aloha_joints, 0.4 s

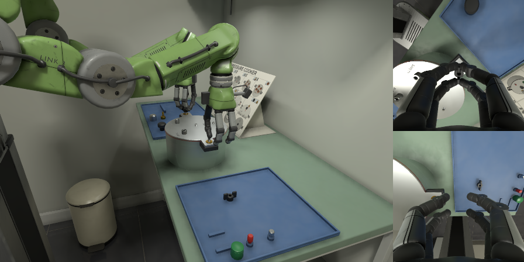R joints -14 -23 80 48 132 132 -117, 468 -100 167, 0 0 -100, -13 -99 0, 32, tips 18 -24 146, 18 24 146, -18 23 147, -18 -24 146. L joints 4 -3 43 72 120 148 -28, 505 230 154, -1 0 -100, 80 60 -1, 0, tips 18 9 145, 18 -6 146, -18 -7 146, -18 8 145. Torso joints 829. Base. Camera 141 -639 465, 39 83 -41, 90 -43 -1
[0.077, -0.044, 0.752, 1.255, 2.088, 2.587, -0.492, 0.00, 0.018, 0.009, 0.145, 0.018, -0.006, 0.146, -0.018, -0.007, 0.146, -0.018, 0.008, 0.145, -0.245, -0.405, 1.390, 0.839, 2.304, 2.302, -2.041, 0.25, 0.018, -0.024, 0.146, 0.018, 0.024, 0.146, -0.018, 0.023, 0.147, -0.018, -0.024, 0.146, 0.829, 0.000, 0.000, 0.000]

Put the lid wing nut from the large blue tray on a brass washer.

[0.077, -0.033, 0.727, 1.260, 2.108, 2.563, -0.473, 0.00, 0.018, -0.019, 0.127, 0.018, 0.033, 0.114, -0.018, 0.033, 0.115, -0.018, -0.032, 0.116, -0.244, -0.400, 1.387, 0.835, 2.305, 2.302, -2.041, 0.25, 0.018, -0.024, 0.146, 0.018, 0.024, 0.146, -0.018, 0.024, 0.146, -0.018, -0.024, 0.146, 0.829, 0.000, 0.000, 0.000]
